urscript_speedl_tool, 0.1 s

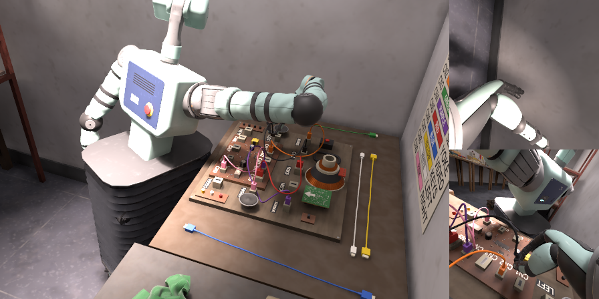R 205 697 1145, -14 92 -37, -94 -1 35, 3, tips 13 29 104, 14 51 106, 5 38 53. L -396 1077 1446, 70 -34 62, 20 -75 -64, 81, tips 13 10 103, 18 -89 104, 3 -90 105. Base. Camera 1613, 2 56 82, 100 -4 0

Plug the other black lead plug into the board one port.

speedl(in_tool([-0.035, -0.009, 0.090, 0.01, 0.03, 0.00]), a=5) # right
rq_move(255) # right
set_thumb([0.000, 0.000, 0.000]) # right
set_index([0.000, 0.000, 0.000]) # right
set_middle([0.000, 0.000, 0.000]) # right
speedl(in_tool([0.000, 0.000, 0.000, 0.00, 0.00, 0.00]), a=5) # left
rq_move(0) # left
set_thumb([0.000, 0.000, 0.000]) # left
set_index([0.000, 0.000, 0.000]) # left
set_middle([0.000, 0.000, 0.000]) # left
set_base([0.000, 0.000, 0.00])
